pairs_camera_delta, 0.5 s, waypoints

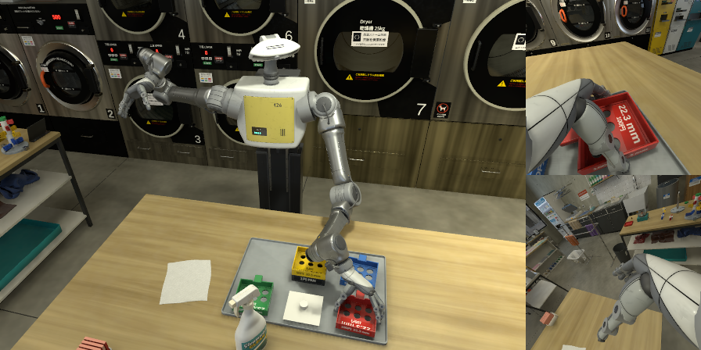R -522 -265 1555, 9 93 -37, -96 18 22, 104, tips 9 -10 133, 25 112 135, 7 113 135, -11 113 131. L 305 453 1234, -11 99 8, -95 -13 28, 104, tips 8 17 130, 25 -117 132, 6 -116 133, -11 -118 129. Base. Camera 1876, -4 -84 -55

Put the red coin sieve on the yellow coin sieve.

R: position x=+0 y=+0 z=+0 rotation rx=-0.1 ry=+0.0 rz=+0.1 | L: position x=-25 y=-85 z=-12 rotation rx=+0.1 ry=+0.2 rz=-1.1 grip=-2 thumb thumb_x=-4 thumb_y=-9 thumb_z=+2 index index_x=-1 index_y=+13 index_z=+4 middle middle_x=+0 middle_y=+7 middle_z=+1 ring ring_x=+0 ring_y=+6 ring_z=+1 | base forward=+0 left=+0 turn_left=+0.0
